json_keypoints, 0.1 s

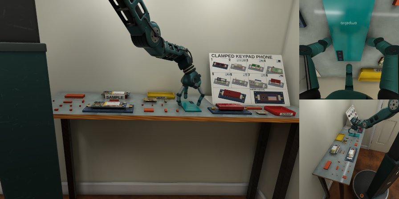R 612 45 24, 11 14 -98, -38 92 9, 91, tips 0 -54 152, 47 27 152, -47 27 152. Base. Camera -163 -530 296, 64 72 -28, 75 -66 3
{"arm": {"points": [599.6, 28.5, 142.0, 633.8, -6.4, 19.1, 591.0, 95.9, 28.5], "thumb": [0.0, -54.0, 152.3], "index": [46.5, 26.9, 152.3], "middle": [-46.9, 27.1, 152.3]}, "base": [0.0, 0.0, 0.000]}

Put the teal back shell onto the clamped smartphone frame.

{"arm": {"points": [599.6, 28.5, 142.0, 632.6, -3.3, 19.4, 592.4, 92.8, 28.2], "thumb": [0.0, -48.0, 152.3], "index": [41.5, 23.8, 152.3], "middle": [-41.9, 24.1, 152.3]}, "base": [0.1, 0.0, 0.000]}
